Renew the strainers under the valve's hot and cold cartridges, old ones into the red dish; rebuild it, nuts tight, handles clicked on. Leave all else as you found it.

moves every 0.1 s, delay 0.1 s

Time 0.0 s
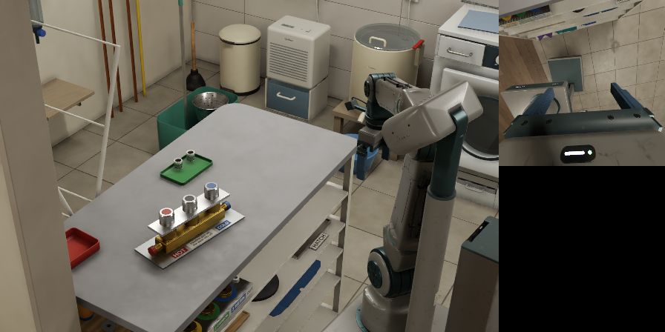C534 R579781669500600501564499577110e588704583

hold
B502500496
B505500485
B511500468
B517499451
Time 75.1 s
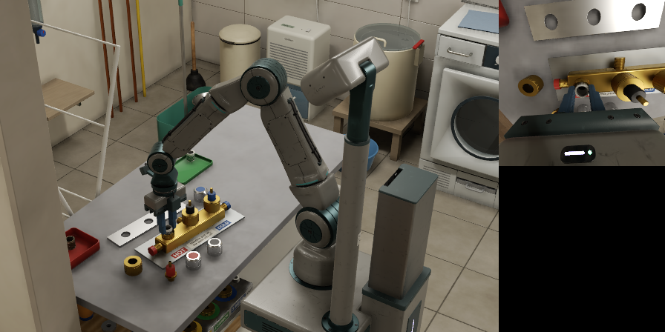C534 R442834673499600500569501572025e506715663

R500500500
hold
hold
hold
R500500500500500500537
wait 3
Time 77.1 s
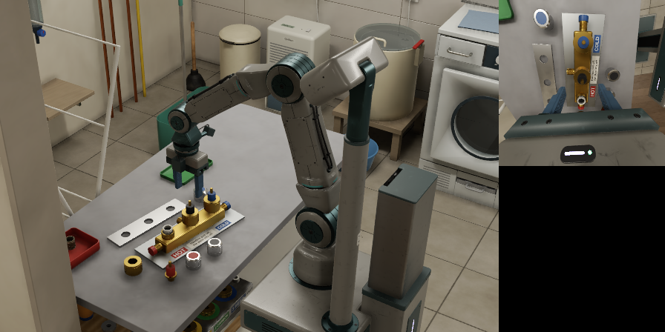C534 R458812690500600500573500432062e523707652

R528509531500553499500
R520514522501543499500
R512514513501529499500
R505508505500514500500
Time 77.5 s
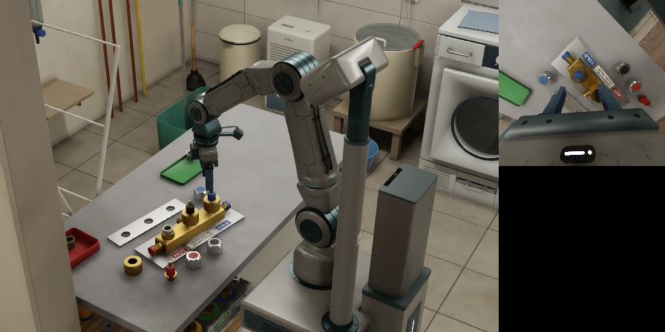C534 R470815703500600500510500400062e525707654

R501503502500504500500
R500500500
hold
R500500500500500500500
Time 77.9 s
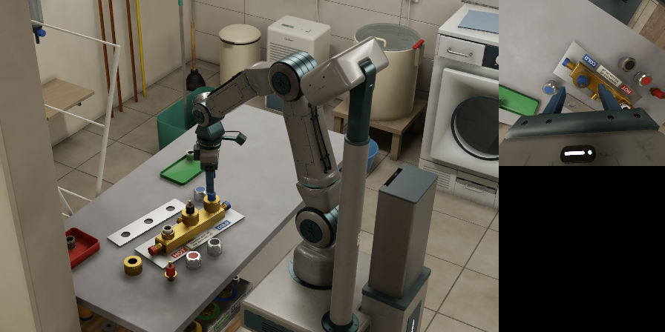C534 R471817704500600500497500400062e524707655

hold
R500503500
R500512500
R500521500
R500527500
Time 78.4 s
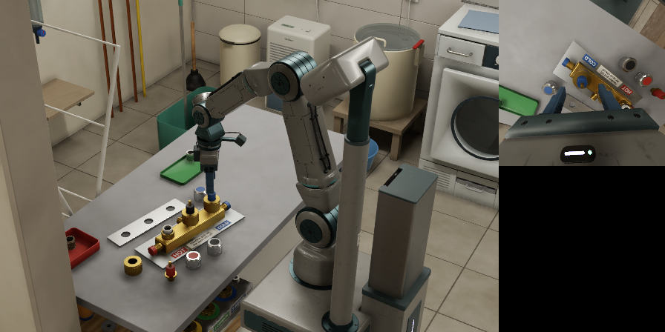C534 R471819704500600500497500400062e523708655

R500529500
R500528499
R500525500
R500519500
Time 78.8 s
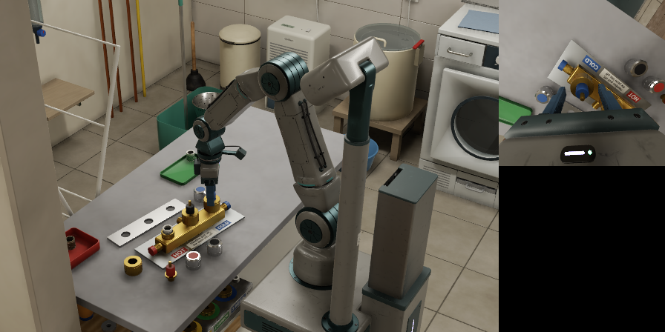C534 R471829704500600500497500400062e517710660

R501513500e496504508
Re500501505
hold
hold
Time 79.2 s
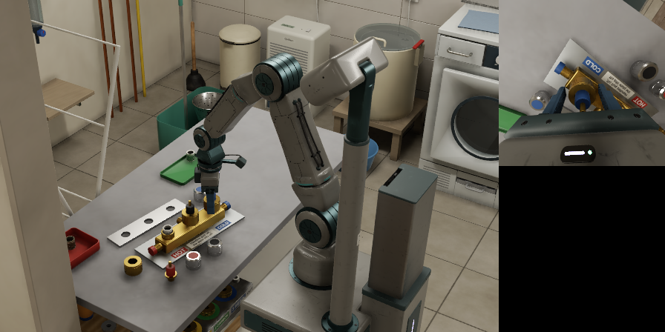C534 R471836704500600500497500400062e515712663

hold
R500500500500500500460
R500500500500500500460
R500500500500500500460
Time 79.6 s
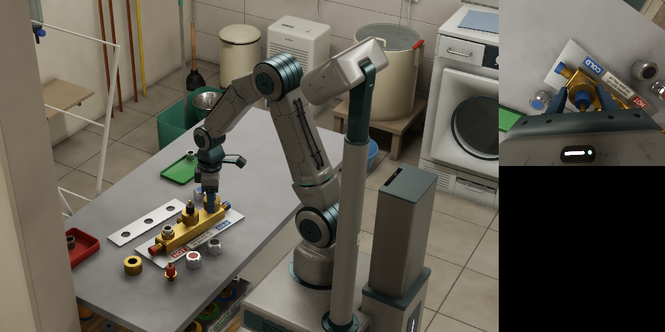C534 R471836704500600500498500400046e515712663

R500500501500500500490
R500500501500499500490
R500500501500480500490
R500500501500456501500
R500500501500439501500
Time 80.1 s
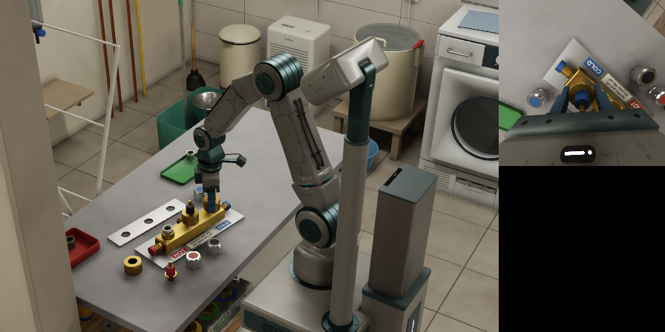C534 R471836704500600500513500401046e515712663

R500500501500434501500
R500500501500434501500
R500500501500434501500e510501512
R500500502500434501500
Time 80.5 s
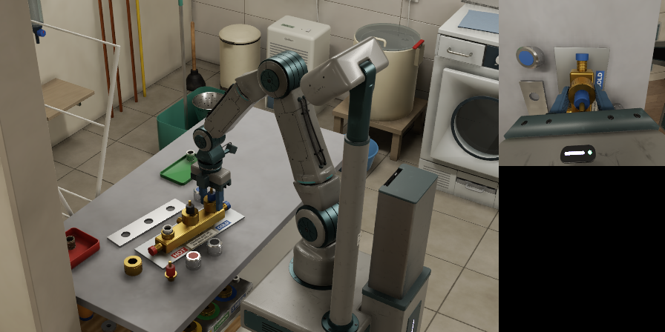C534 R471836703500600500585500448046e518712666

R499500502499435501500
R499500502499435501500
R499500502499435501500
R499500502500434501500e511503513
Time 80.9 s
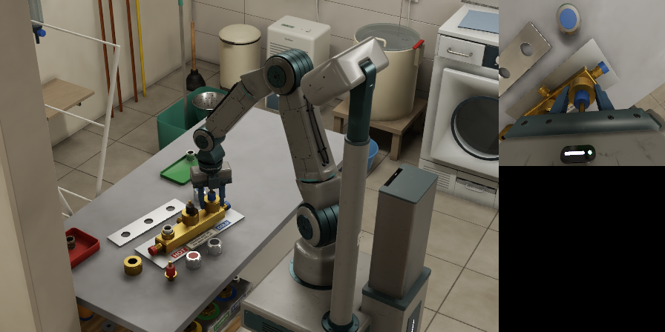C534 R471836703500600500594500534046e521712670

R499500502500434501500
R499500502499435501500
R499500502499435501500
R499500502499434501500e513505517
